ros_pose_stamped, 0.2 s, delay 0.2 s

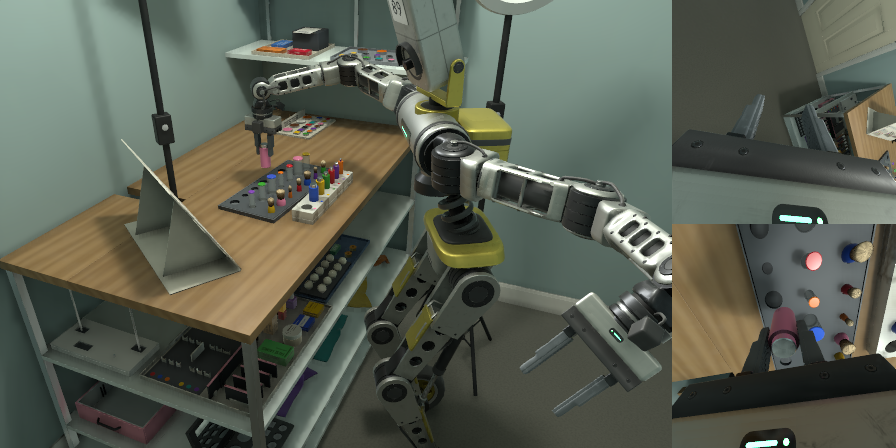R 485 -457 935, 1 0 -100, -89 45 -1, 33. L 63 757 1089, 71 4 -70, 45 -80 41, 50. Base. Camera 360 1239 1606, -6 -87 -49, -100 7 0
right_pose: {position: {x: 0.4847, y: -0.4566, z: 0.9353}, orientation: {x: -0.524, y: 0.851, z: -0.003, w: 0.002}}
right_gripper: {position: 0.0328}
left_pose: {position: {x: 0.0626, y: 0.7569, z: 1.0887}, orientation: {x: 0.871, y: 0.302, z: 0.373, w: 0.104}}
left_gripper: {position: 0.0503}
base: {forward: 0.0000, left: 0.0000, turn_left: 0.000}

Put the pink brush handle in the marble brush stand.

right_pose: {position: {x: 0.4395, y: -0.3792, z: 0.9425}, orientation: {x: -0.524, y: 0.852, z: -0.001, w: 0.001}}
right_gripper: {position: 0.0000}
left_pose: {position: {x: 0.0628, y: 0.7570, z: 1.0887}, orientation: {x: 0.871, y: 0.302, z: 0.373, w: 0.104}}
